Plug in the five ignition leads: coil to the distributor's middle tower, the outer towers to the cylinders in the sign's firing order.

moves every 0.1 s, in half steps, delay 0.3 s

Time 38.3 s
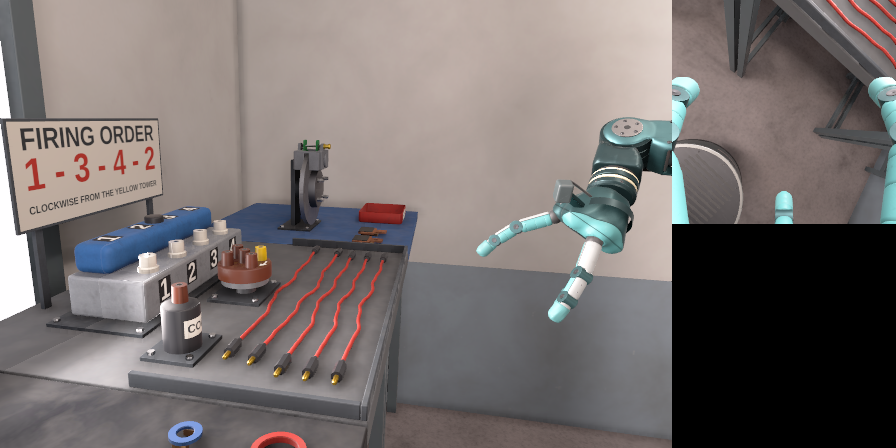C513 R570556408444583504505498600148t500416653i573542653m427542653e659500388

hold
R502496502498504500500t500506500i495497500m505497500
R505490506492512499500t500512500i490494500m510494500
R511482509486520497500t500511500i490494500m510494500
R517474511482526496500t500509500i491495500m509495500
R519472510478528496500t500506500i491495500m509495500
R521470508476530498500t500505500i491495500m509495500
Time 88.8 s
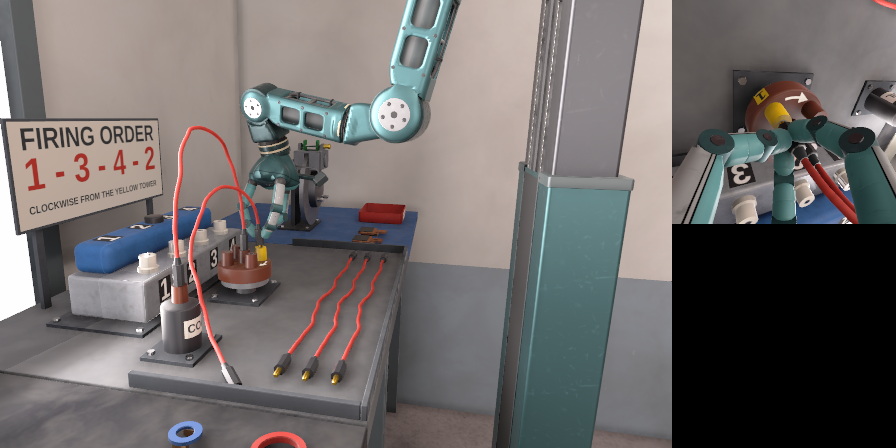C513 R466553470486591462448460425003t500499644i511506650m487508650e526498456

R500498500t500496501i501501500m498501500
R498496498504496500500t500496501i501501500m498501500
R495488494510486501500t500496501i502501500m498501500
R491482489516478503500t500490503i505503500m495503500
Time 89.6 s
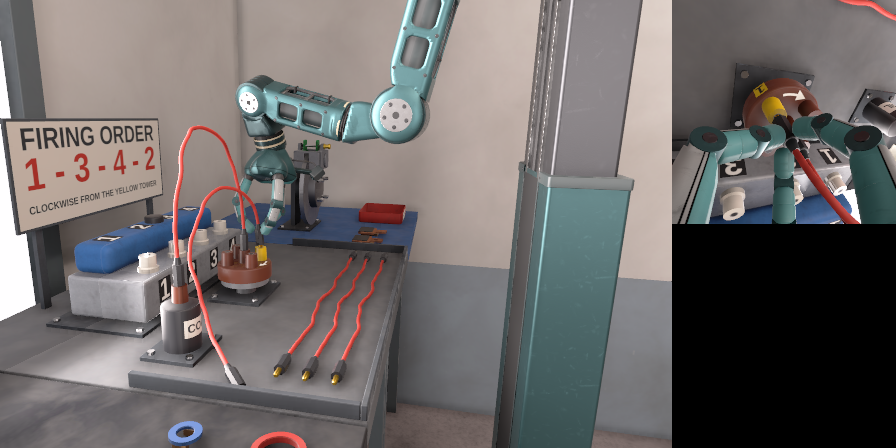C513 R465550468489595469459468415021t500487648i517510651m480512651e527498454

R500504500t500498501i495497500m505497500
R500504500t500503499i495497498m504498498
Rt500519490i476486484m522487485
R500502500t500531480i465480469m534480470
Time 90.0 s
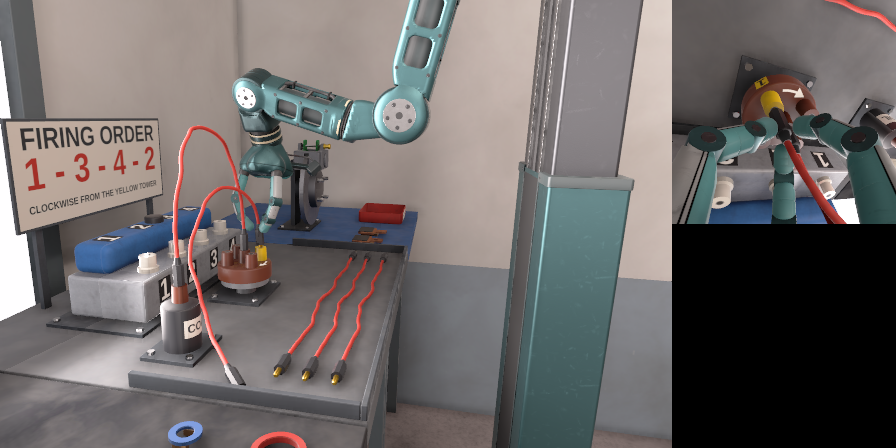C513 R464549468490596472464471411016t500484653i515509653m487508653e527498453

R500504500t500527483i470483475m529483476
R500506500t500520488i477487483m523487483
R500514502t500522487i475486481m525486481
R500522502t500524485i473484478m527485478
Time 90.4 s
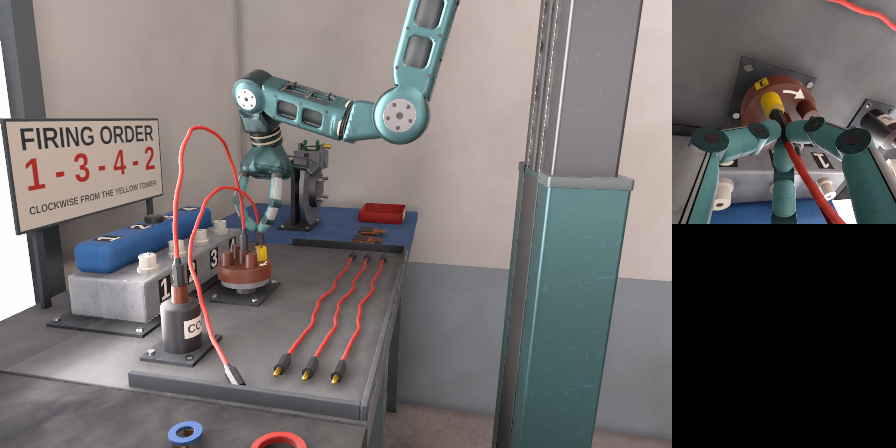C513 R464550468490596472464471411006t500488651i509505650m490506650e527498453

R502528502t500523486i474485480m526485480
R502532502t500519489i478487485m522488485
R502536502t500515492i483490489m517490489
R500538500t500511494i487493493m512493493
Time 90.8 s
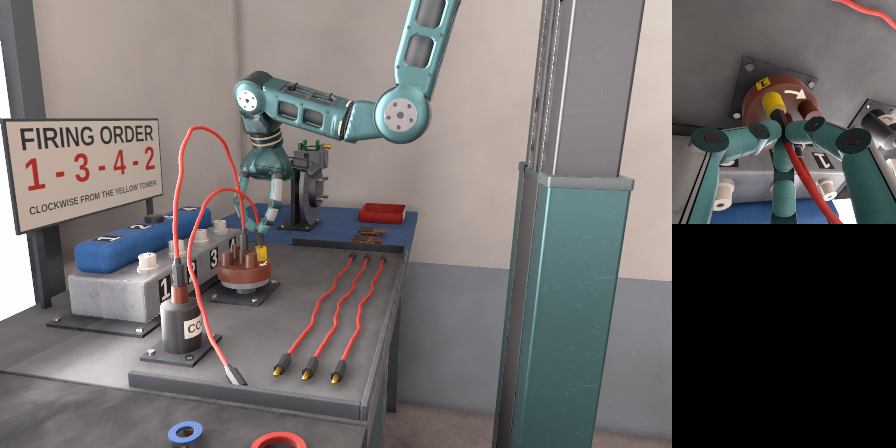C513 R464550468489595472465470411006t500488651i509505650m490506650e527498453

R498538500t500507497i492495497m507496497
R498538500t500503499i496498500m503499500
hold
R492504503500500498500
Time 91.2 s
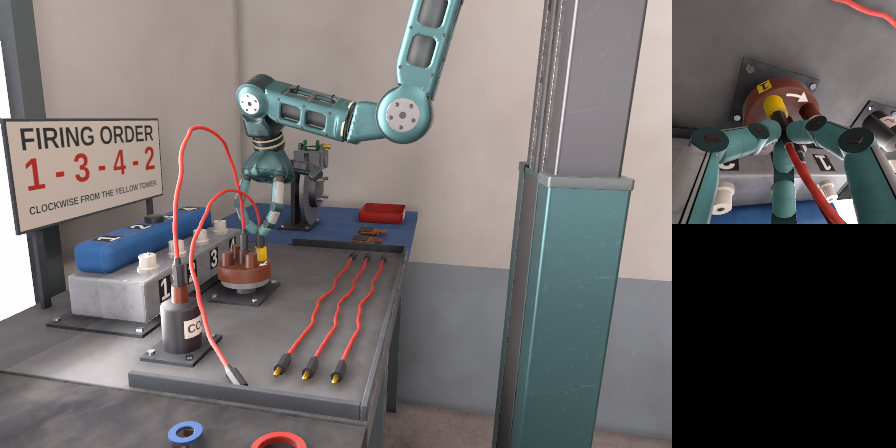C513 R465552468489595472465470411007t500488651i510506649m490506649e527498453

hold
hold
hold
hold
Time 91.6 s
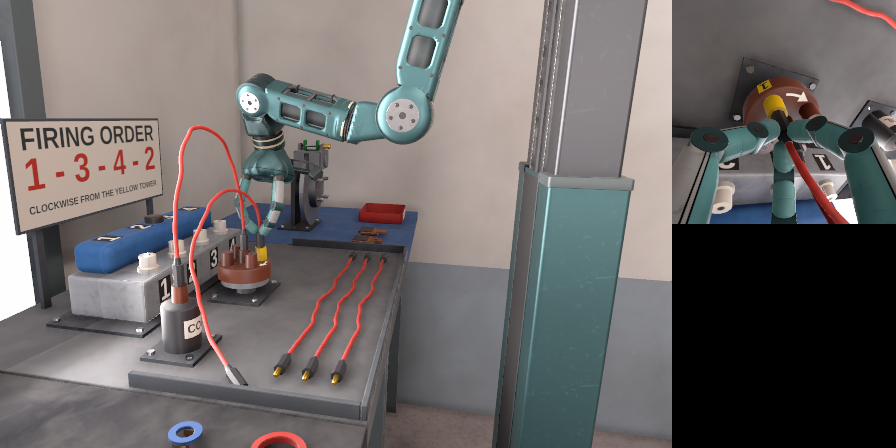C513 R464551469490595472465470411008t500487652i512507651m491505650e527499454

hold
hold
R494504499
R496502500t500503499i495497498m502499499
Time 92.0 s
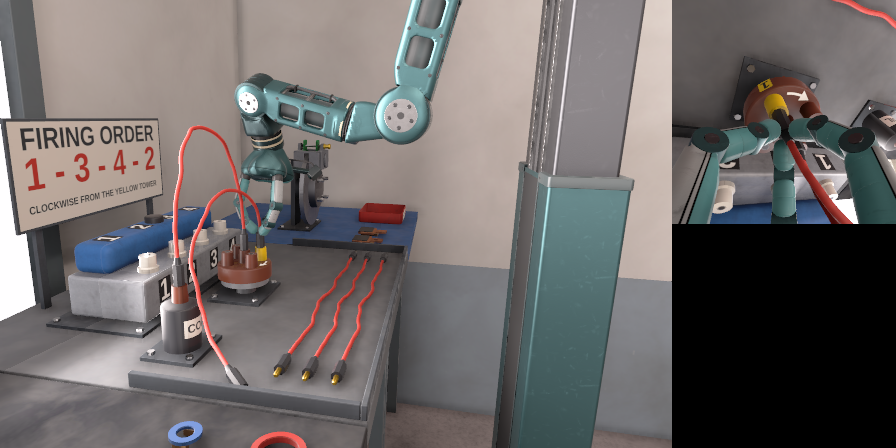C513 R464551469489595472465470411008t500488652i512507651m491505650e527498454

Rt500501500i498499500m501500500
Rt500499500i501500500m499500500
Rm499501500
Rt500498500i502501500m498501500
R496502500t500497500i502501500m497502500
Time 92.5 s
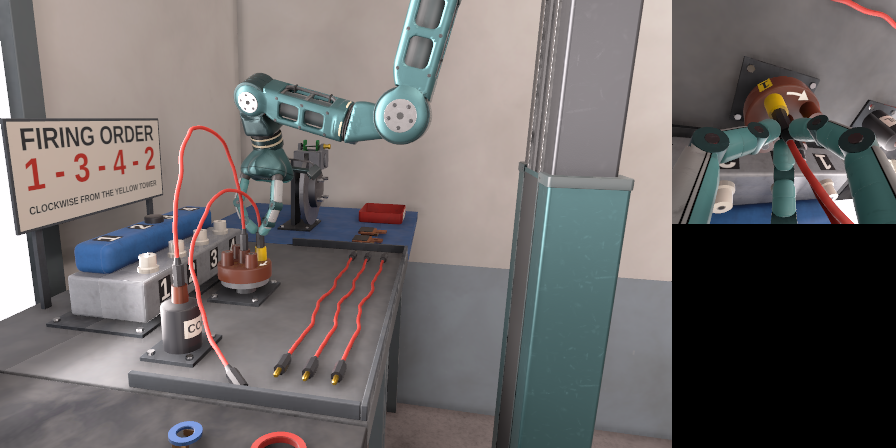C513 R464551469490595472465470411010t500486652i513508651m490506651e527499453

Rt500493500i506503500m494503500
Rt500492500i508505501m492504501
Ri509505501m493504502
Ri503502501
Rm497502501
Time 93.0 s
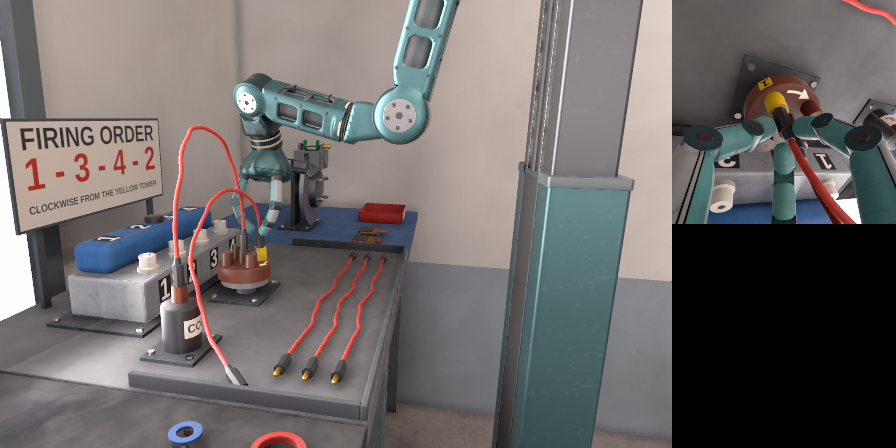C513 R464551469489595472465470411023t500480652i518511652m485509651e527498453

R501496506498500502500t500499500i498499500
R505490512494500501500
R510474529488500505500
R519462542483502507500t500497500i502501500m497502500
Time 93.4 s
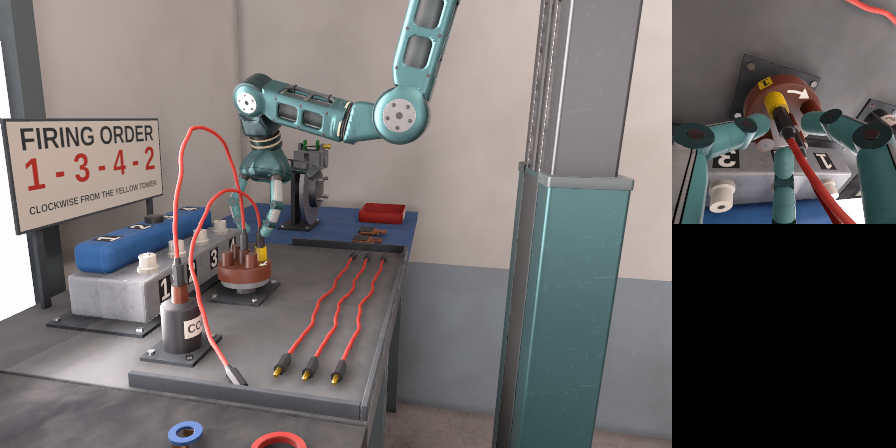C513 R464551469489595471465469411031t500477652i522512652m480512652e527498454

R535472535487514507500t500496500i503502500m496502500
R551494516494526503500
R560514497496538502500
R565526485496548502500
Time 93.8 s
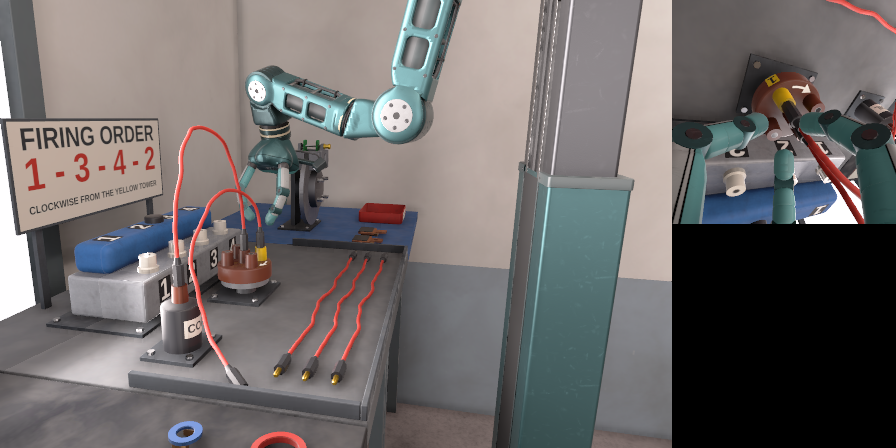C513 R467545476484592463463460416035t500474652i522513652m477513652e529499456

R565536469494556501500
R560544453490560499500
R546548426490560497500
R534550403493560493500
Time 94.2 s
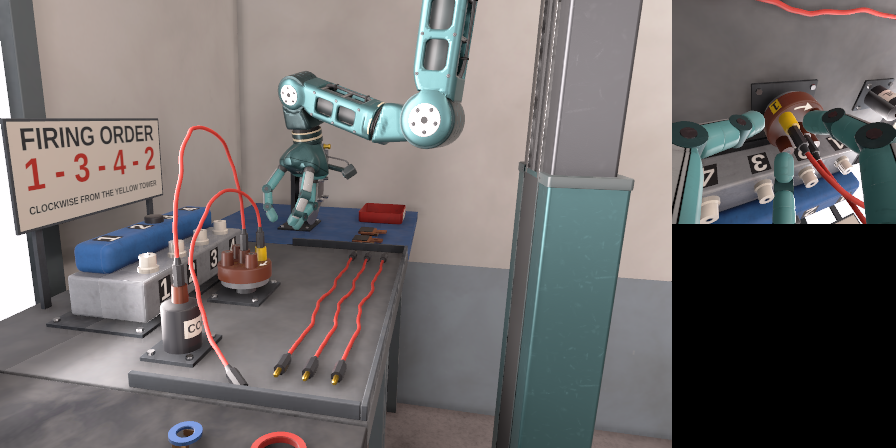C513 R480550473471590468438456434039t500472652i524514652m476514652e544500449

R519548389493560489500
R508544386491560487500
R497536387491560485500
R487528391490558481500
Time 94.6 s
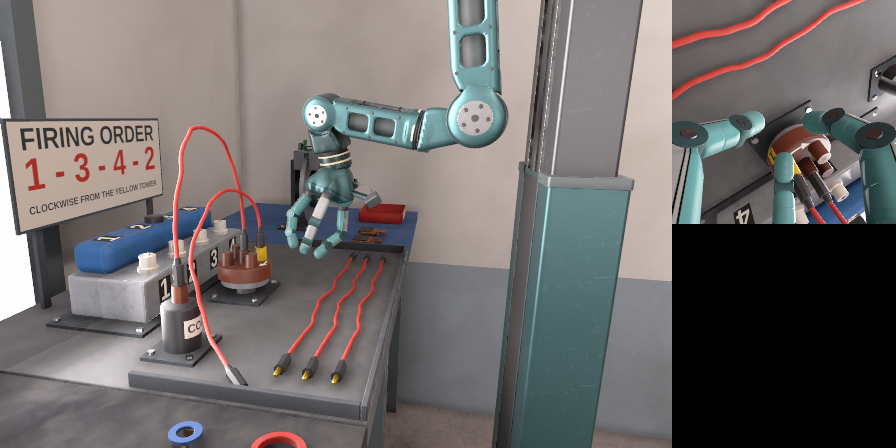C513 R488560454462590478415456470039t500472652i524514652m476514652e559499446

R475518390488556477500
R467510387486554473500
R458500380486552471500
R450492377489552469500
